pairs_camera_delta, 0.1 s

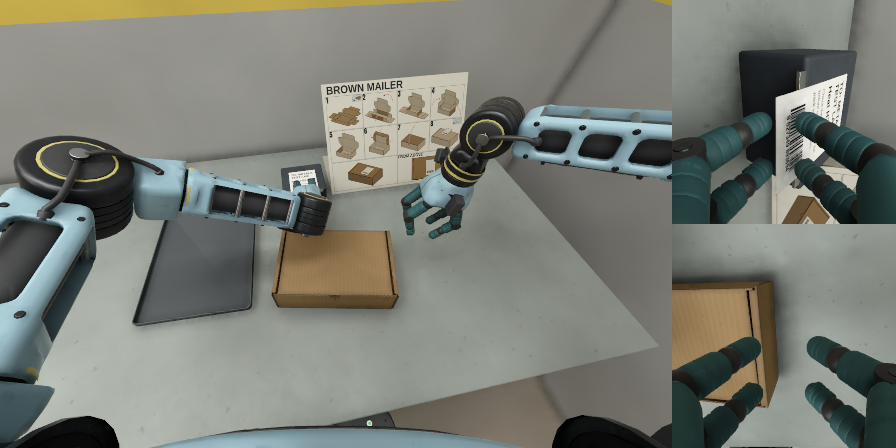R 173 0 529, -18 60 78, 98 14 11, 30, tips 18 -23 131, 19 23 131, -19 23 131, -19 -23 131. L -79 -70 695, -15 -23 96, -12 -96 -25, 14, tips 19 15 131, 19 -16 131, -19 -16 131, -19 16 131. Base. Head 0 52. Camera 1435, 0 -61 -79

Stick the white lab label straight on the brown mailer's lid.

R: position x=+0 y=+0 z=+0 thumb thumb_x=+0 thumb_y=+0 thumb_z=+0 index index_x=+0 index_y=-1 index_z=+0 middle middle_x=+0 middle_y=+0 middle_z=+0 ring ring_x=+0 ring_y=+1 ring_z=+0 | L: grip=-8 thumb thumb_x=+0 thumb_y=-5 thumb_z=+0 index index_x=+0 index_y=+4 index_z=+0 middle middle_x=+0 middle_y=+5 middle_z=+0 ring ring_x=+0 ring_y=-5 ring_z=+0 | base forward=+0 left=+0 turn_left=+0.0
